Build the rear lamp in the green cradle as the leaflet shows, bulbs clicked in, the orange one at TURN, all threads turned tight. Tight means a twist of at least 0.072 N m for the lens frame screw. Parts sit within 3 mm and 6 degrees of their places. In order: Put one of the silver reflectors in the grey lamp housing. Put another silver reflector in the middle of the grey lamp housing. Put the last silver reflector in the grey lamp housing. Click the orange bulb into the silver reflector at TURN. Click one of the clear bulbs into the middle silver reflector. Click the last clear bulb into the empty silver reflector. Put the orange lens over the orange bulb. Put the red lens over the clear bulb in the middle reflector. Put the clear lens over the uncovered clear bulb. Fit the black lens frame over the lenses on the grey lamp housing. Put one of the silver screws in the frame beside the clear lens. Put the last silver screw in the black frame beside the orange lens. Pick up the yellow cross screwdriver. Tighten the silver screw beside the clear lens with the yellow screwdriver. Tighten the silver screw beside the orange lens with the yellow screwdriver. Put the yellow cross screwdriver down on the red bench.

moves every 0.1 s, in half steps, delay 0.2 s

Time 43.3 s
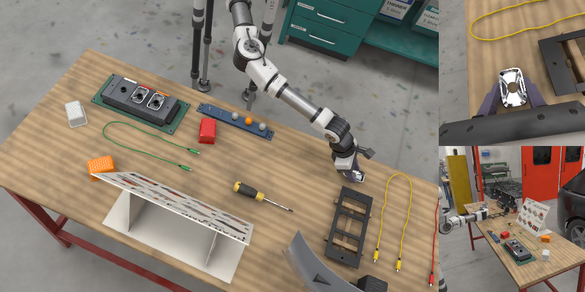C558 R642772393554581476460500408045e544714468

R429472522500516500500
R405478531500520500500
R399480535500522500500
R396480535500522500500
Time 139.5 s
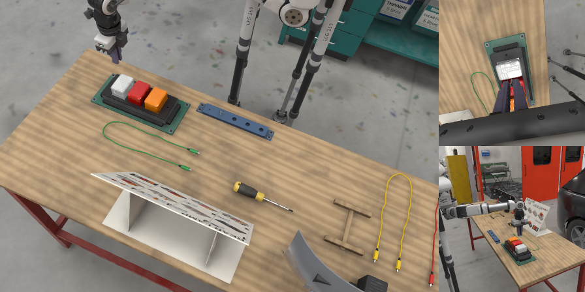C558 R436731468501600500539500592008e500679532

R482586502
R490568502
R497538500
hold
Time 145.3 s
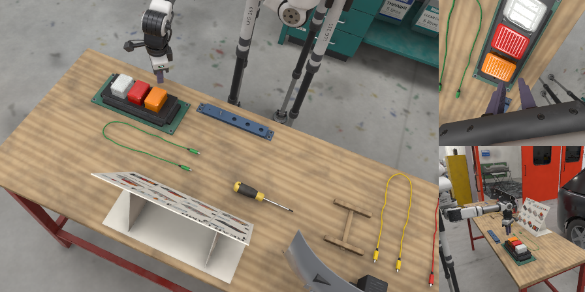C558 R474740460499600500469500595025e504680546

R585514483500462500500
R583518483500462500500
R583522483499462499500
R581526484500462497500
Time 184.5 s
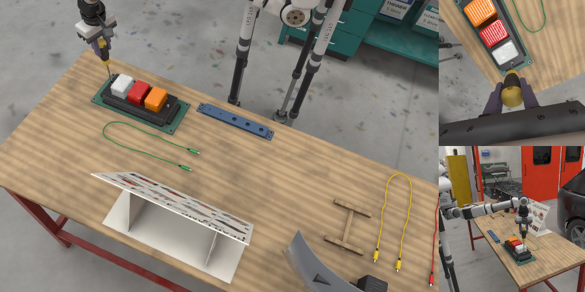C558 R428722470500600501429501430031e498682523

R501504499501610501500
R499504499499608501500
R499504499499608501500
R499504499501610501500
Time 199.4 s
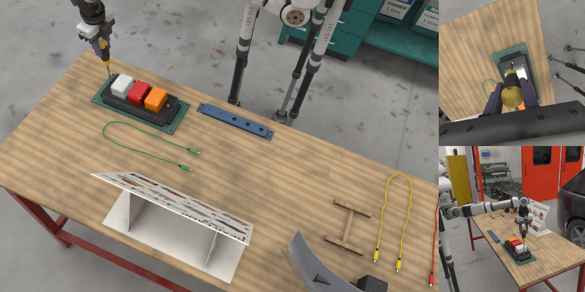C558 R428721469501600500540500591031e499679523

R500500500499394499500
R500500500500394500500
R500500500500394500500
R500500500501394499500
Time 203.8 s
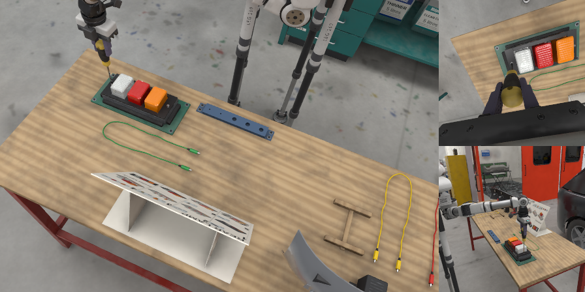C558 R428722469500600499590500455031e499677524

R499494499501494499500
R500494500501456499500
R500498500500416500500
R500500500499398501500
R500500500499394499500
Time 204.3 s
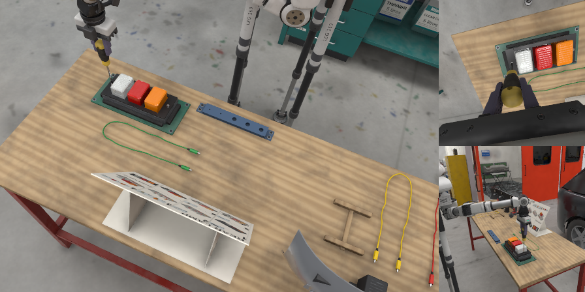C558 R428721469500600500597500477031e499677523

R500500500499394499500
R500500500500394500500
R500498500500394500500
R500498500500394500500
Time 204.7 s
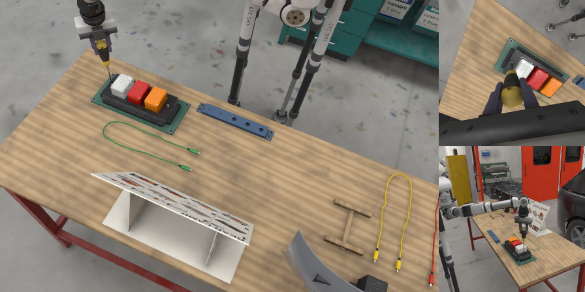C558 R428722469501600499590500544031e499678523

R500500500500392500500
R500500500499392499500
R500500500499394499500
R500500500500394500500
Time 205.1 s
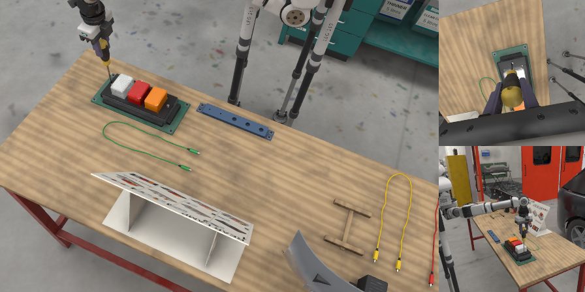C558 R428721469501600500531500595031e499679523

R500500500500394500500
R500500500499394499500
R500500500499394499500
R500500500499392499500
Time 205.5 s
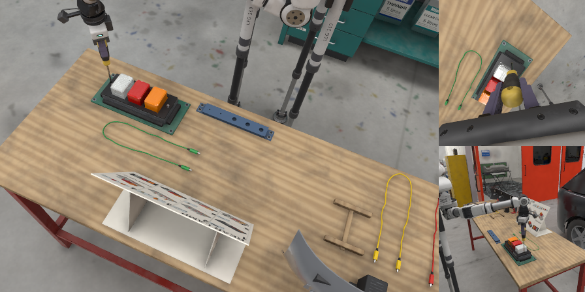C558 R428721469500600501453500589031e498680523

R500500500500392500500
R500500500500394500500
R500500500499394499500
R500500500499394499500
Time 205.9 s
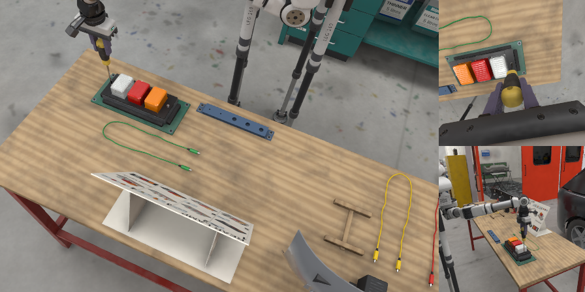C558 R428721469500600501402500518031e498681523

R500498500500394500500
R500498500500394500500
R500500500500394497500
R500502500500400497500
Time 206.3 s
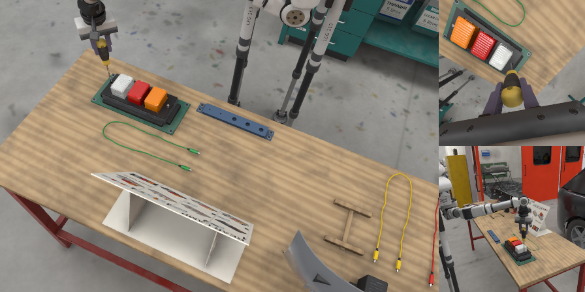C558 R428721469500600501413500451031e498682523

R500506500500438500500
R500508500500484500500
R500506500500540500500
R500504500500582500500
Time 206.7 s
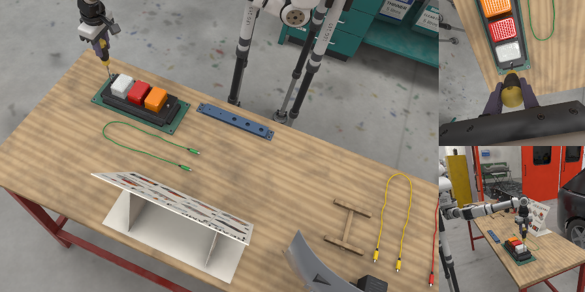C558 R428722469500600501461501408031e498682523

R500504500499600501500
R500504500499604501500
R499504499500606500500
R500504497500606500500
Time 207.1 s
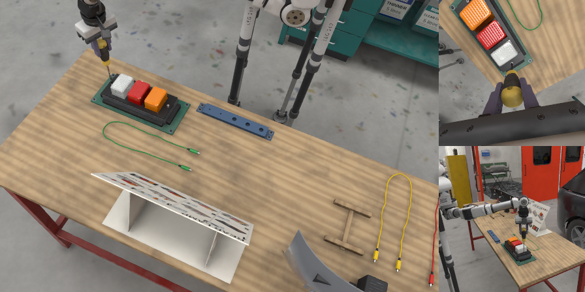C558 R428722470500600501423500436031e498682524

R500504497501604501500
R499504499500604503500
R499504499499606501500
R499504499499606501500
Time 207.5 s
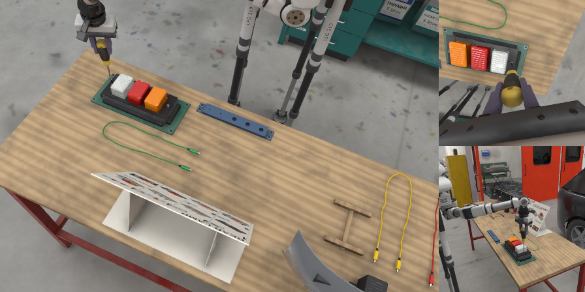C558 R428722469501600501401501517031e498681523

R499504499500606503500
R499504499500606503500
R499504499500606503500
R499504499500604503500
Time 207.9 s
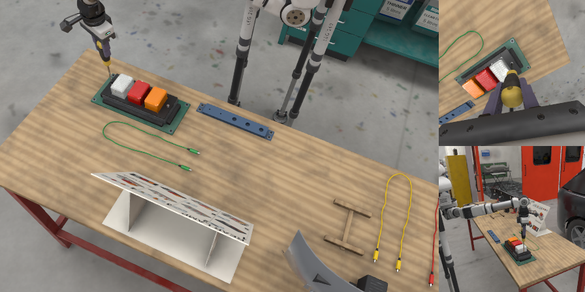C558 R428722469501600501434500576031e498681523

R499504499500604503500
R497504500501598501500
R497504500500564500500
hold
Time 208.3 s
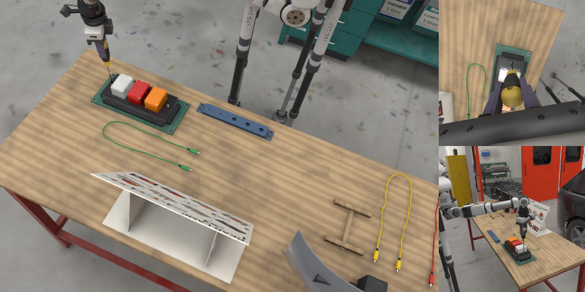C558 R428722469501600500515500599031e498679523

hold
hold
R500504500501532501500
R500506500501562501500
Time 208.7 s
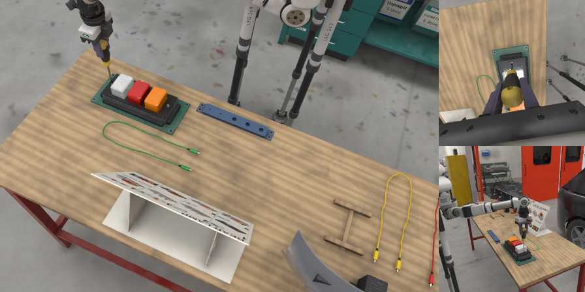C558 R428722469502600500533500595031e499679523

R499506501501574501500e500506506
R499506501501570501500
R499506501500546500500
hold
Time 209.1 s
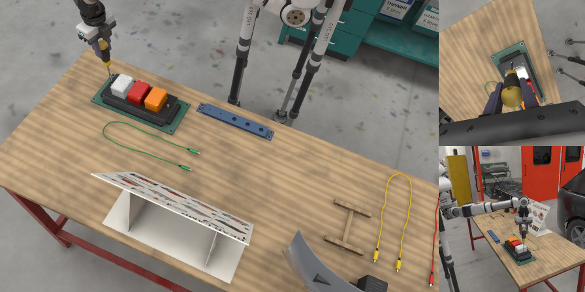C558 R428722469501600500563500577031e499679523

hold
hold
R499504499501498501500
R499502499501492501500
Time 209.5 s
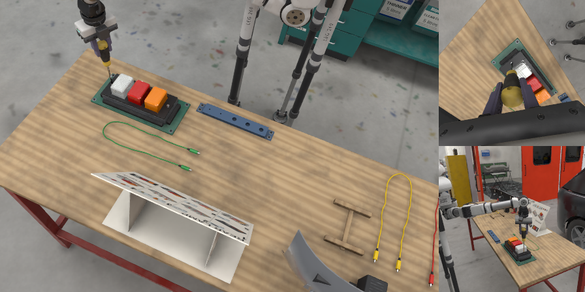C558 R428722469501600499577500564031e499679524

R499494501500490500500
R499480501500490500500
R500456500501492501500
R503436497500494500500
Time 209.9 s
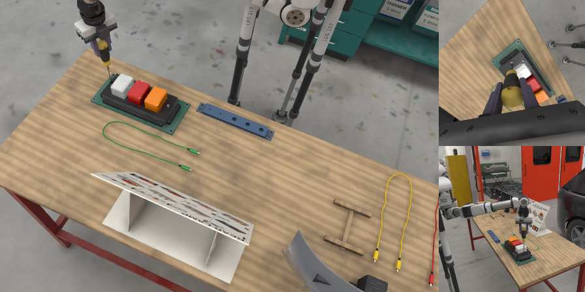C558 R428721470501600500573500569031e499679523

R514422494500490500500
R528420487500482500500
R550438480500474500500
R571462469500470500500
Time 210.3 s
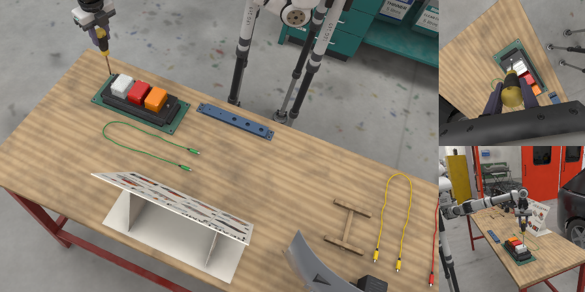C558 R430707468501600500568500574031e500673520

R586480464500468500500
R593492460499468499500
R596496459499470499500
R597496458500470497500
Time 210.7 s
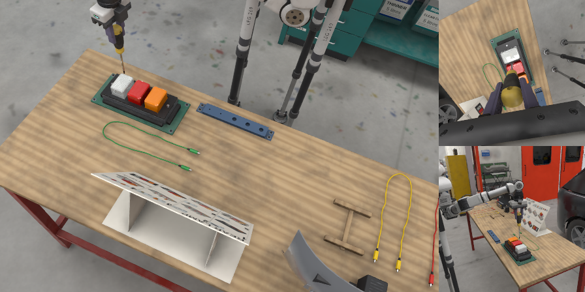C558 R446700462500600500549500587031e503667526

R597496458501468499500e501506511
R593500460500468500500e496512504
R580520464499468499500
R566540471499470499500
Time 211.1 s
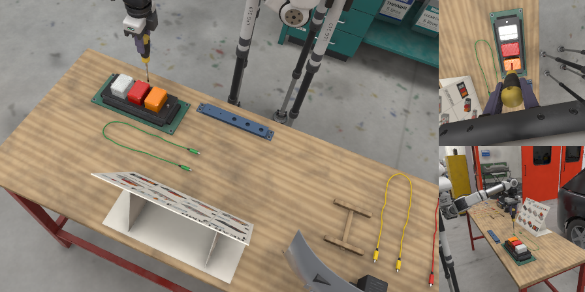C558 R467699453500600500528500596031e504666530

R541554481499478499500
R519554490501480499500
R505536497501452499500
R501512499499416499500
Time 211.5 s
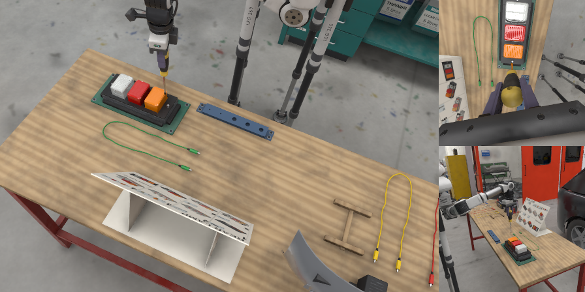C558 R478708447500600500508500600031e503670532

R500500500499400499500e496512499
R500498500500398500500
R500498500500398500500e503492500
R500500500500396500500
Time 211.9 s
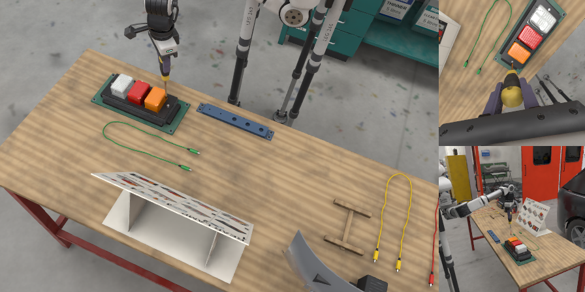C558 R479711447500600500442500581031e501676532

R500500500500396500500e497508500
R500500500500398497500e503492503
R500500500501398499500
R500498500500396500500
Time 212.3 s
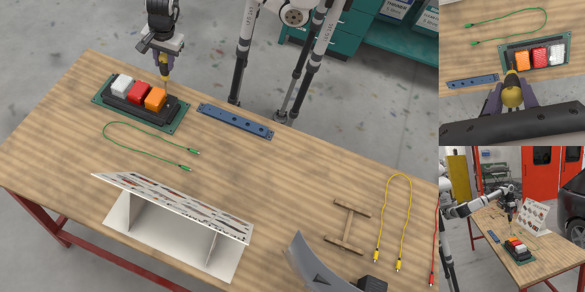C558 R479711447500600501401500517031e501675532

R500500500500396500500e503494503
R499500501500398500500
R501498501500398500500e499504501
R501500499500396497500e503492503
